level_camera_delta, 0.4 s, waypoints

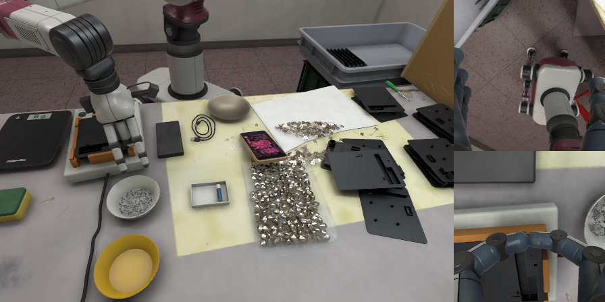R -208 414 437, 12 99 4, 30 0 -95, 0, tips 0 -9 129, 23 93 137, 0 6 131, -23 92 137. L 337 166 992, 0 100 0, -57 0 -82, 126, tips 0 76 145, 23 -74 147, 0 -74 147, -23 -74 147. Camera 489, 3 72 70, 100 -4 0

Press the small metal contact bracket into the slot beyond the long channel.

R499499500500500500500t500500500i500500499m500497498r500500500 L500500501
